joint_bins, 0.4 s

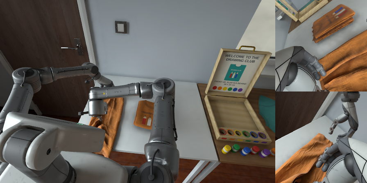R joints 89 24 -84 106 -130 81 -85, 515 100 76, 0 0 -100, 98 19 0, 30, tips 15 27 134, 25 74 135, 7 74 135, -11 75 132. L joints 82 46 -84 78 119 -50 -46, 722 123 69, -1 3 -100, -14 99 3, 30, tips 15 -28 134, 25 -74 136, 6 -74 135, -12 -75 132. Torso joints 633. Base. Camera -32 -180 863, 71 8 -70, 14 -99 4

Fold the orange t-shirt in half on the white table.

129 146 130 131 137 116 112 75 128 128 128 128 128 128 128 128 128 128 128 128 139 141 110 148 120 153 168 75 128 128 128 128 128 128 128 128 128 128 128 128 128 128 128 128
